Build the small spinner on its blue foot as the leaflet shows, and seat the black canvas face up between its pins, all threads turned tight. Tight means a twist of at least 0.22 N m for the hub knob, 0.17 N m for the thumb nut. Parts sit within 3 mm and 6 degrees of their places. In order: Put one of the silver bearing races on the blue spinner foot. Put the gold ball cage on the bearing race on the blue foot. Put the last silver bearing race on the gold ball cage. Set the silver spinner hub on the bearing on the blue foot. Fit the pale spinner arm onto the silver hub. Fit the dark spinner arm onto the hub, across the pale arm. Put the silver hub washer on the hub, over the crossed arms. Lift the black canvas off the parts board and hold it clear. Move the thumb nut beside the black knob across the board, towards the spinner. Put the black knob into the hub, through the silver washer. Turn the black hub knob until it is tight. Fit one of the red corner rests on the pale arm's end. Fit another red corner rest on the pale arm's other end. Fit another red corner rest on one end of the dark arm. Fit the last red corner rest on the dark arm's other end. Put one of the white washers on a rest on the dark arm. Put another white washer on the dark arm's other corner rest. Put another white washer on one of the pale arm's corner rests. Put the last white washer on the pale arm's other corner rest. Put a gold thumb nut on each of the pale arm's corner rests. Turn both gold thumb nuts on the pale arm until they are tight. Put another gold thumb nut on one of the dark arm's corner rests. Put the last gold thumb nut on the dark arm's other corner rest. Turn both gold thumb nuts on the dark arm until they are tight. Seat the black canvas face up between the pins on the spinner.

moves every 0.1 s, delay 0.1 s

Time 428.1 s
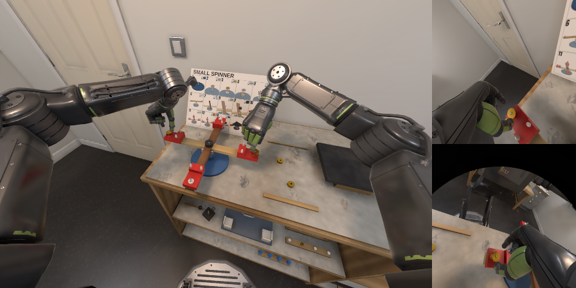C544 R535588340500600500438500422020t515522625i515571626m506543574r490540566l479539559e588552302 L449587367500600501584500447021t515478625i515427626m506456574r490460566l479461560e410539306 E503544

hold
R500500499500502500500 L500500499
R501505499500516500500 L501505499
R502510498501529500500e527505486 L501510499
R503511498500522500500 L502512498
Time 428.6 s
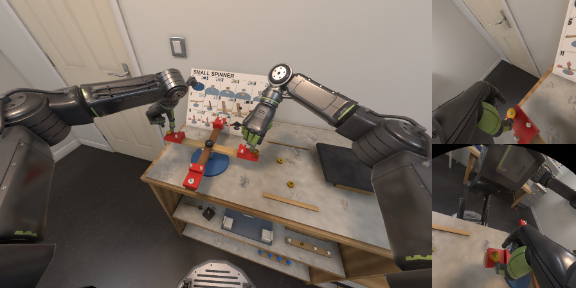C544 R535589340500600500431500428020t515522625i515571626m506543574r490540566l479539559e590553301 L449588367500600501585500447021t515478625i515427626m506456574r490460566l479461560e411540306 E503544

R501510498 L501511498e501503501
R499508499500501500500 L499508499
R499505499 L499505500
R500502499
hold
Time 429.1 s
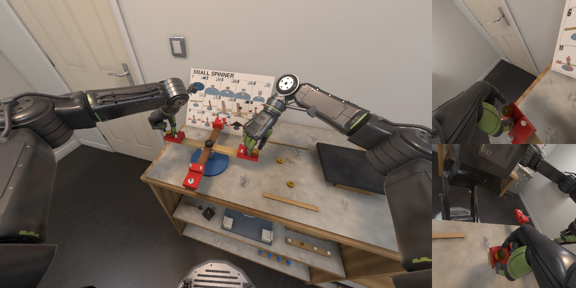C544 R535595340500600500418500443020t515522625i515571626m506543574r490540566l479539559e596555298 L449594367500600501585500447021t515478625i515427626m506456574r490460566l479461560e410542306 E503544

hold
hold
R500499499500501500500t500506500i500494500
hold
R500499499500501500500t500506500i500494500
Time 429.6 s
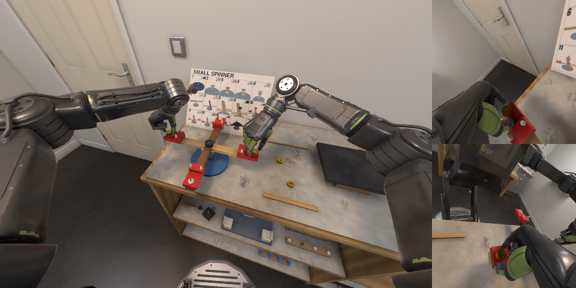C544 R535595340500600500418500443018t515523625i515570626m506543574r490540566l479539559e596555298 L449594367500600501585500447021t515478625i515427626m506456574r490460566l479461560e410542306 E503544

R500499499501502500500t500505500i501493500
R501499499501508500500t500505500i500498500
R501499499500516500500t500504499i500495499
R501499499500529500500t501510497i501489497m500500498r500500498l500500499
R500499498500540500500t502515495i502483494m500500497r500500497l501500497
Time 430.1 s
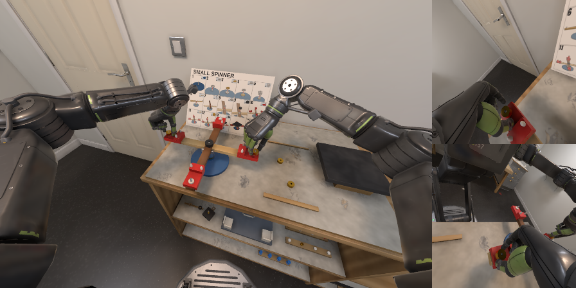C544 R536595340501600500411501455010t514529625i515566626m506543574r490540566l479539559e599555296 L449594367500600501585500447021t515478625i515427626m506456574r490460566l479461560e410542306 E503544

R501499498500548501500t503515495i503483494e532494473
R501499499501552501500t504516495i503483494m500500497r500500497l501501497
R501499499501549500500m500500497r500500497e521482477
R500499498500544501500m500500497l500500498
R500498498500542501500m500500497r500500497l500500498
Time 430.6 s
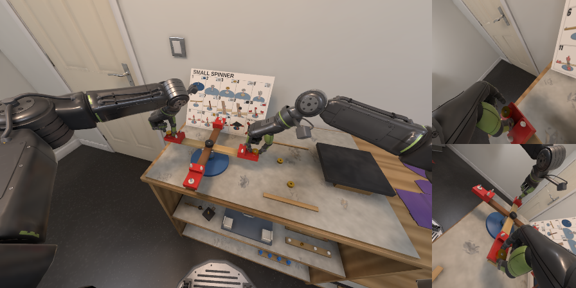C544 R536595340501600500407501538008t514531624i516563625m506543569r490540562l479540555e613550283 L449593367500600501585500447021t515478625i515427626m506456574r490460566l479461560e410542306 E503544

R500498499500541500500
R500499499500541500500m500500497r500501497l500501498e495485504
R500499499500543500500
R500499499500546500500m500500497r500501498l500501498
R500500499500549500500e474490524
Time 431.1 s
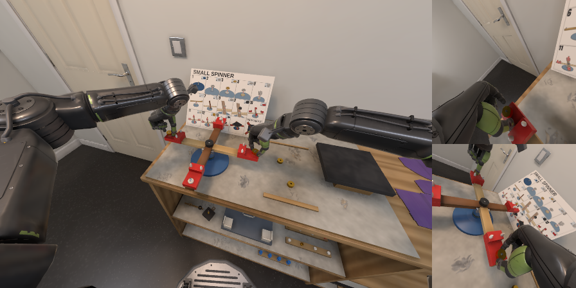C544 R536595340500600500461500592008t515531624i516563625m506544565r490541558l478541553e613544282 L449594368500600501585500447021t515478625i515427626m506456574r490460566l479461560e410542307 E503544

R500498499500553500500m500501498r500501498l500501499
R500498499500556500500
R500499499501553500500e457493529
R500499499500545499500e461485521
R500499499500528499500
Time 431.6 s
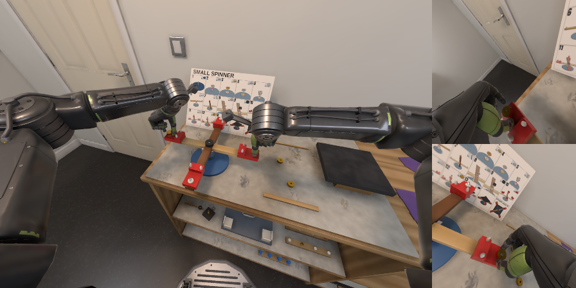C544 R536595340499600500553500585008t515530624i516563625m506544563r490542556l478542551e596539296 L449594367500600501585500447021t515478625i515427626m506456574r490460566l479461560e410542306 E503544

hold
Rt505516495i502484495m500501500r499501500
hold
Rt503512497i501488497r500501500 Lt500494500i500506500
Rt500504499i500496499m500499500r501500500 L501499498
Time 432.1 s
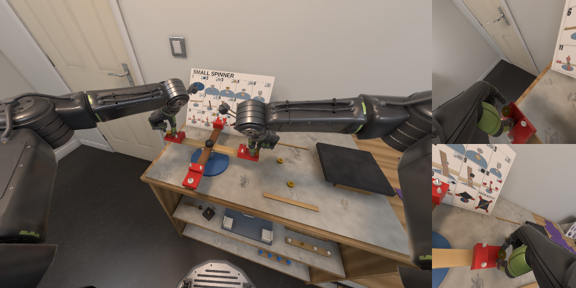C544 R536595340500600501572500569009t516530624i516563625m506545562r490543556l478542551e589536299 L449594367500600501585500447021t515478625i515427626m506456574r490460566l479461560e410542306 E503544

R500499499500498501500t498499500i500501500 L502500498500501499500t500494500i500506500
R500499499500492501500t499497500i500503500r500499500e506497496 Lt500495500i500506500
R500499498500483500500t500495500i501504500 L500499499500502500500t500495500i500506500
R500498498500470500500t500493500i500506500m500499505r500498503l501498502 L500498499500508500500t501500500i501506500
R500499499500459500500t501495500m500500507r500498506l500499503 L500498499501516500500t501495498i501505498
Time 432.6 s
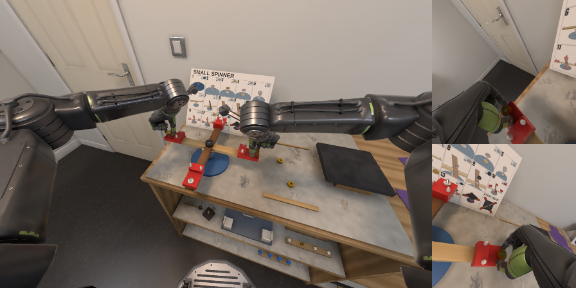C544 R535595340500600500563500578013t514527624i515567626m506544562r490542556l478542551e592536297 L450594367501600501584500445010t515471625i515435626m506456574r490460566l479461560e410542306 E503544

R501499499500451500500i499502500m500501507l500498505e539506473 L501499499501528500500t501489496i502510496m500500498r500500498l500500498
R500499498500446500500m500500506 L501499499500539500500t500482495i502515495m500500497r500500497l500500497
R500498498501449500500m500500502r500500502e532507472 L500499498500542500500t500483495i503517495m500500497l501500497e469502479
R500499499501453501500m500500502r500500502l500500502 L500499498500543500500m500500497r500500497l501499497
R500499500500457501500m500500502r500500502e516505484 L500499499500542500500t500485495i503518494m500500497r500500497
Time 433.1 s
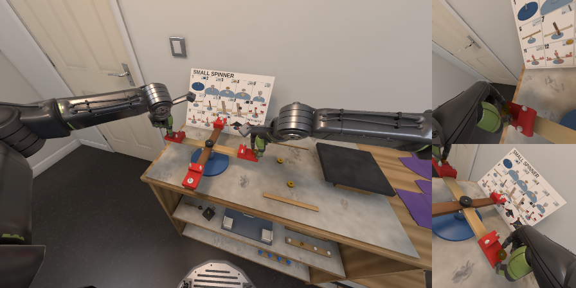C544 R535595340501600500479500598020t515522624i515571626m506544571r490540562l478539556e610539284 L450594367500600501542500409008t516469624i515436626m507456571r490460563l479461557e397543299 E503544

R501499501500460501500r500500502l501500502 L500499499500539500500m500500497l500500498
R501498501500461500500m500500502r500500502 L500499499500538499500m500500497r500500497l500500498e484502485
R500499500500462500500e499518505 L500499499501537499500
R499499499501460500500l500500501e495531511 L500498500501538500500m500500497r500499497l500499498
R500500499501459500500e489540517 L500499499500539500500
